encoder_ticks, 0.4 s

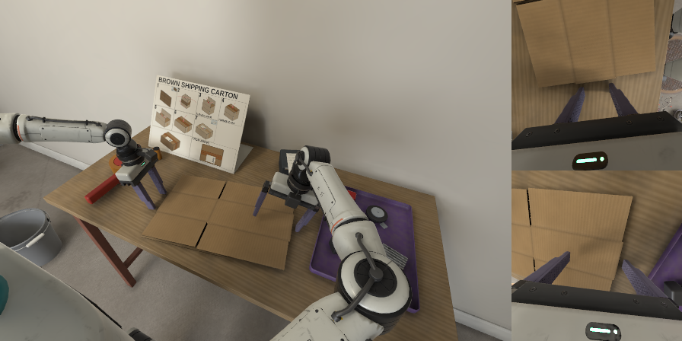R joints 97 35 -101 68 -68 82 19, 565 -201 39, -5 24 -97, 18 -95 -25, 128. L joints 109 46 -117 98 107 -67 146, 488 208 14, 4 -17 -98, -98 -19 0, 60. Torso joints 230. Base. Camera 125 -308 642, 68 29 -67, 41 -91 3
3156,2447,902,2817,1269,2976,2268,128,3283,2575,721,3164,3263,1284,3713,60,230,0,0,2048

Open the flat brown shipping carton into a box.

3157,2441,903,2822,1268,2974,2280,128,3280,2575,720,3163,3262,1285,3713,60,230,0,0,2048
